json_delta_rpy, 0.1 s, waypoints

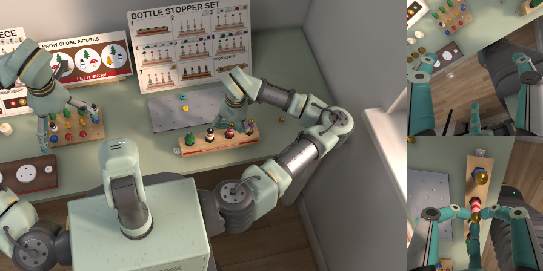R 390 -325 113, 0 0 -100, -92 40 0, 18, tips 0 -18 132, 15 8 132, -15 8 132. L 351 152 376, 0 0 -100, 0 -100 0, 142, tips 0 82 147, 71 -41 147, -71 -41 147. Base. Camera -248 -54 1315, 45 -13 -88, -22 -98 3

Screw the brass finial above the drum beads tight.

{"right": {"position": {"x": 0.0, "y": 0.1, "z": 0.1}, "rotation": {"roll": 0.0, "pitch": -0.3, "yaw": 65.2}, "grip": 0.12, "thumb": {"thumb_x": 0.0, "thumb_y": 0.3, "thumb_z": -0.2}, "index": {"index_x": -0.7, "index_y": -0.7, "index_z": -0.3}, "middle": {"middle_x": 0.7, "middle_y": -0.5, "middle_z": -0.3}}, "left": {"position": {"x": 0.3, "y": -0.6, "z": 0.0}}, "base": {"forward": -0.3, "left": -0.2, "turn_left": 0.0}}
